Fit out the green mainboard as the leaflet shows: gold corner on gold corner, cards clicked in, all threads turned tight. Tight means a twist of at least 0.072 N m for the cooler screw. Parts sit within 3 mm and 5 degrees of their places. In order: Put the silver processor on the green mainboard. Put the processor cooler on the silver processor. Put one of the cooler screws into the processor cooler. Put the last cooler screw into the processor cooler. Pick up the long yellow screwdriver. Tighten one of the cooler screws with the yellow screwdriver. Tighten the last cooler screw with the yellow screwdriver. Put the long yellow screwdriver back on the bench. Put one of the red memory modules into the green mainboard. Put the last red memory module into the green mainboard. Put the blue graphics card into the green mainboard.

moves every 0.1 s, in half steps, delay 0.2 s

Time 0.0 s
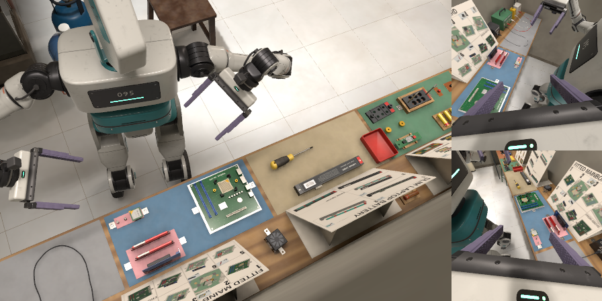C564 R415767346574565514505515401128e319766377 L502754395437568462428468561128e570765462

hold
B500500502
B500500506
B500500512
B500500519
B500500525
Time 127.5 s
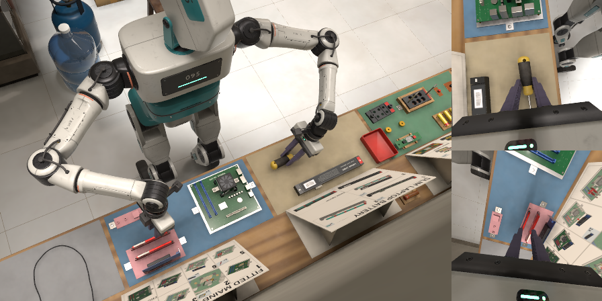C564 R468807320490599486561495421023e402742348 L588832400469594483451500587031e611758486

R489538495493516513500
R497520498495510507500
hold
hold
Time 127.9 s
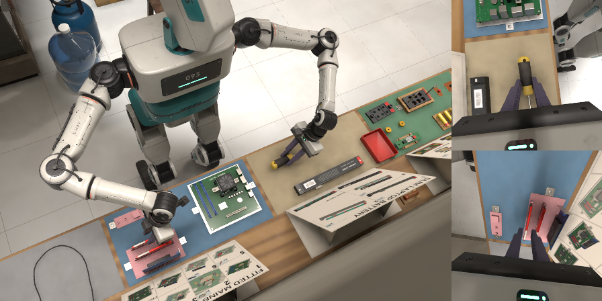C564 R463818317474596486547500412023e408746346 L588832400469594483451500587031e611758486

hold
L500502500501500498520
hold
hold
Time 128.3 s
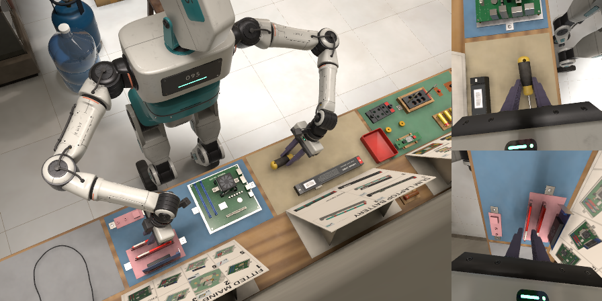C564 R463818317473595486545499411023e408746345 L588832400469594483451500587031e611758486

hold
hold
hold
hold
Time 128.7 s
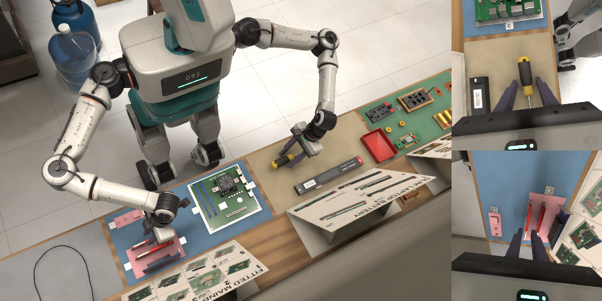C564 R463818317473595486545499411023e408746345 L588833400470594484451500587051e612758485

hold
R500516500502500501500 L500466500
R500532500 L500436500
R500544500 L503432500498496489500
R500546500500500500477 L506438499495494479500
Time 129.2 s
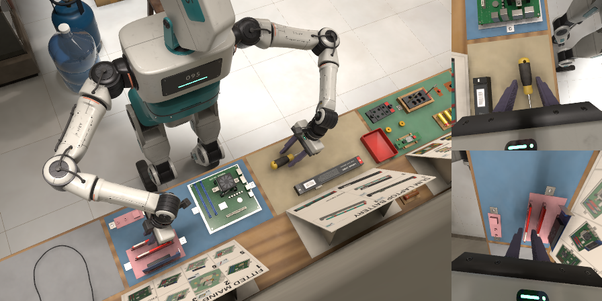C564 R463821317473595486545500411023e409747345 L588828400470594483451500587051e612757486

R500530500 L508436499494494474500
L508434499495494472500
L510432497494492471500
L510432497494492471500
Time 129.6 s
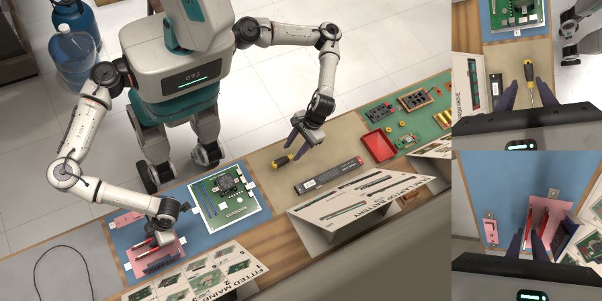C564 R463828317472595486545500411023e410750345 L589813400486597479449511585051e612752488

L508432499494494471500
L508436499495494472500
L507454497496494478500
L504474498496496485500e502488487
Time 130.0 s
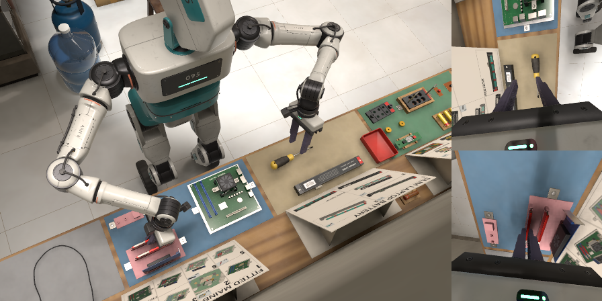C564 R463828317473595486545500411005e410750345 L591798400510596474448527581051e613749486

L501488498497498493500
hold
hold
hold
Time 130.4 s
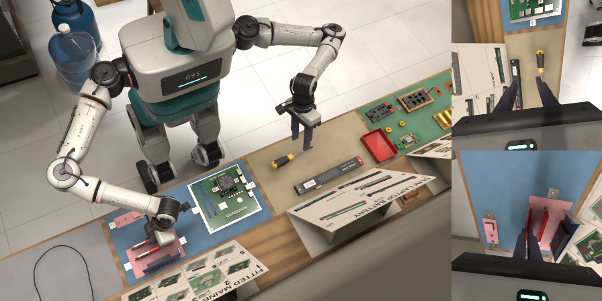C564 R463828317473595486545500411005e410750345 L592792399520594472449534579051e613747482

hold
L500502500
hold
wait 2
R500478500
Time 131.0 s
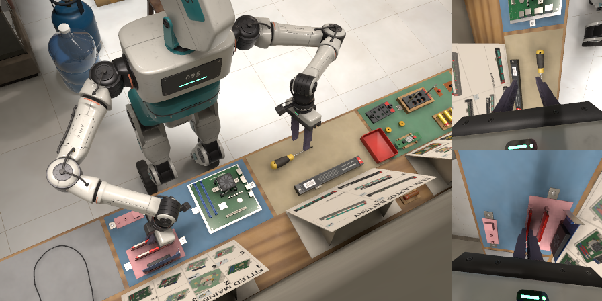C564 R463828317473595486545500411005e410750345 L592792399520594472449534579051e613747482

R502458501500496500500
R511458505499486494500
R519466511499474487500
R527474517499470484500
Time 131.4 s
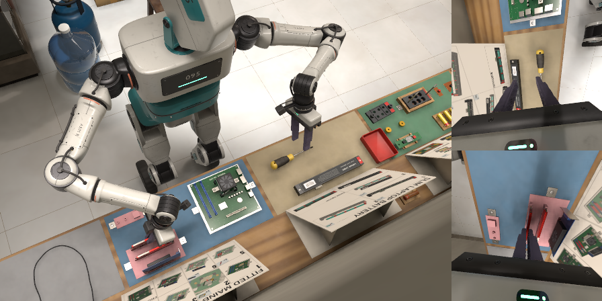C564 R463823318474595486547500412005e409748345 L592793399520594472449534579051e613747482

R534480522497468483500
R537484524496466482500
R539488525496466482500
R540490526496466485500
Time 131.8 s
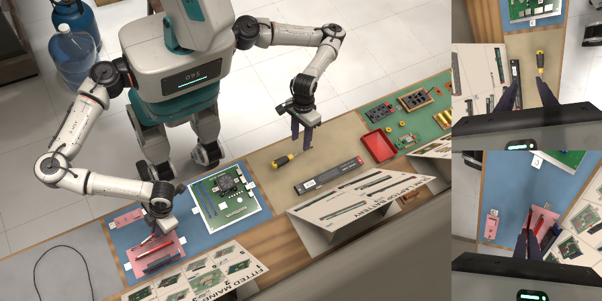C564 R470817322490597479566491426005e403746347 L592793399520594472449534579051e613747482

R541492529495466487500
R542492530495466487500
R543494533495464489500
R543494536496464495500
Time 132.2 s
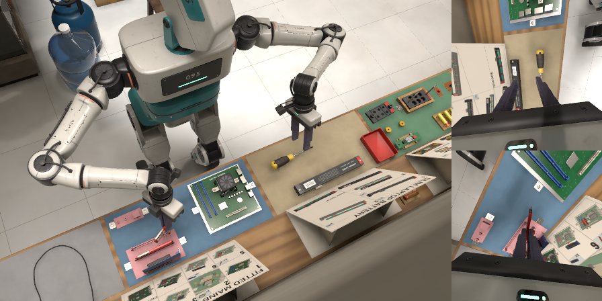C564 R479815328507596475582480446005e399746349 L592793399520594472449534579051e613747482

R546496538496462499500
R546496538498462503500
R544498539498464506500
R544500539497464508500
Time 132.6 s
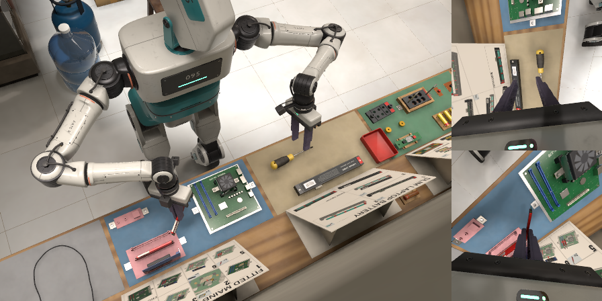C564 R488814336517595475593476472005e401747348 L592793399520594472449534579051e613747482

R544502539496464509500e558490485
R542504537496464512500
R540504536495466514500 L500500500
R539508538492466514500
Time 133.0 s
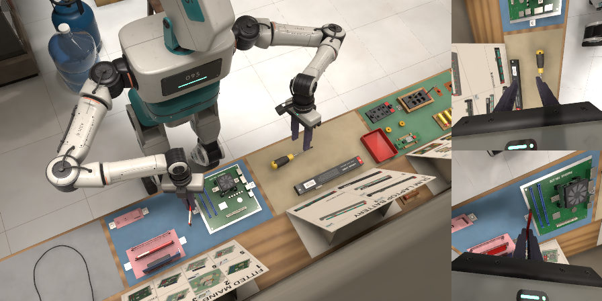C564 R498814345517596477598482500005e412746345 L592793399520594472449534579051e613748482

R540510536491466513500
R540514534492466511500
R537518531491466509500
R528522523491472506500
